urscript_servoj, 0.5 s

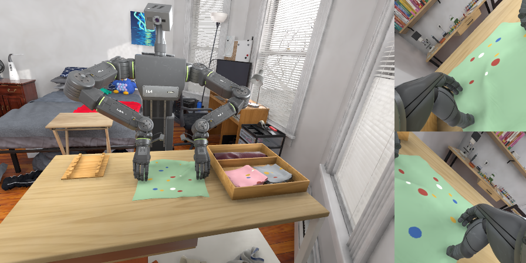R joints 82 29 -119 106 30 -67 109, 506 -91 13, 2 0 -100, 99 -10 2, 51, tips 12 8 105, 18 72 105, 3 71 105, -10 72 102, -23 74 92. L joints 72 41 -105 104 27 -57 83, 527 129 14, 3 0 -100, -99 10 -3, 52, tips 13 -7 105, 18 -71 105, 4 -71 105, -11 -72 102, -23 -74 91. Torso joints 732. Base. Camera 1226 -97 499, -89 26 -37, 25 96 8
servoj([1.4319, 0.5110, -2.0842, 1.8494, 0.5191, -1.1640, 1.8980]) # right
rq_move(92) # right
set_thumb([0.012, 0.008, 0.105]) # right
set_index([0.018, 0.072, 0.105]) # right
set_middle([0.003, 0.071, 0.105]) # right
set_ring([-0.010, 0.072, 0.102]) # right
set_little([-0.023, 0.074, 0.092]) # right
servoj([1.2492, 0.7171, -1.8258, 1.8190, 0.4656, -0.9917, 1.4530]) # left
rq_move(92) # left
set_thumb([0.013, -0.007, 0.105]) # left
set_index([0.018, -0.071, 0.105]) # left
set_middle([0.004, -0.071, 0.105]) # left
set_ring([-0.011, -0.072, 0.102]) # left
set_little([-0.023, -0.074, 0.091]) # left
set_torso([0.732])
set_base([0.000, 0.000, 0.0000])

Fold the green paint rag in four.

servoj([1.4271, 0.5097, -2.0862, 1.8448, 0.5105, -1.1630, 1.9010]) # right
rq_move(89) # right
set_thumb([0.014, 0.006, 0.104]) # right
set_index([0.017, 0.072, 0.105]) # right
set_middle([0.003, 0.072, 0.105]) # right
servoj([1.2436, 0.7143, -1.8241, 1.8108, 0.4631, -0.9878, 1.4514]) # left
rq_move(91) # left
set_little([-0.023, -0.073, 0.092]) # left
set_base([0.000, 0.000, -0.0001])
